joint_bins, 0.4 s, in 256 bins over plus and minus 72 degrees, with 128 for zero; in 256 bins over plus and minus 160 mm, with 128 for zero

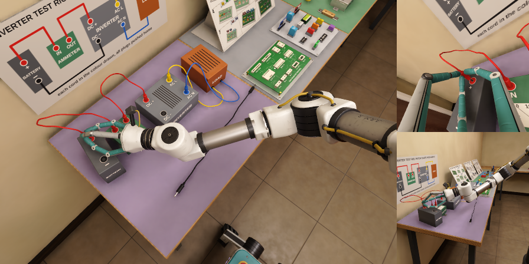R joints 40 29 -76 79 -41 -20 -101, 730 37 128, 82 48 -30, -9 -41 -91, 8, tips 0 -13 199, 14 1 199, -5 0 198. Torso joints 464. Base. Camera 267 91 819, 28 -37 -88, -76 -65 3

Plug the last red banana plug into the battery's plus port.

128 128 128 128 128 128 128 10 127 129 127 131 128 131 131 121 124 128 128 128 128
